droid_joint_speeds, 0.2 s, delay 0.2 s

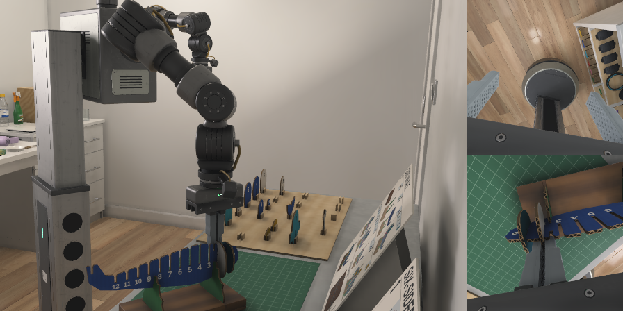R joints 82 126 -122 84 -51 8 -39, -37 -749 128, 0 -1 -100, -100 3 0, 3. L joints 106 25 -99 107 -84 13 172, 501 169 332, 0 0 -100, 0 -100 0, 110. Torso joints 855. Base. Camera -604 -1583 515, 58 79 -20, 81 -59 3

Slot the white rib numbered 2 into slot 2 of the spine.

[0.00, 0.01, 0.01, 0.01, 0.00, -0.01, 0.00, 0.84, 0.00, 0.01, 0.00, 0.01, 0.00, 0.00, 0.00, 0.00, 0.000, 0.000, 0.000, 0.00]
